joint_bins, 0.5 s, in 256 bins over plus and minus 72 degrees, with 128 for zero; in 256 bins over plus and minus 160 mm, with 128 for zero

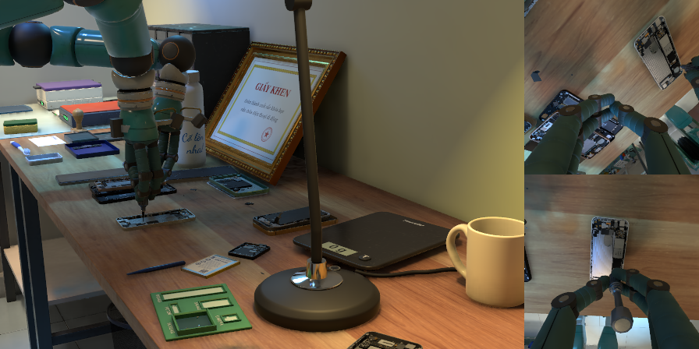R joints 129 49 -109 97 106 -62 152, 516 -83 60, 1 0 -100, 11 -99 0, 3, tips 0 -9 145, 12 9 146, -12 13 145. L joints 108 31 -73 51 -78 94 -95, 580 46 54, -29 -12 -95, -70 -65 29, 0, tips 0 6 145, 12 -4 146, -12 -3 146. Torso joints 382. Base. Camera 172 -1256 391, 43 87 -25, 90 -45 -2

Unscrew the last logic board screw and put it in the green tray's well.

128 128 128 129 128 128 129 0 128 124 130 128 131 130 128 130 130 128 128 128 128 128 128 128 0 128 128 128 128 128 128 128 128 128 128 128 128 128
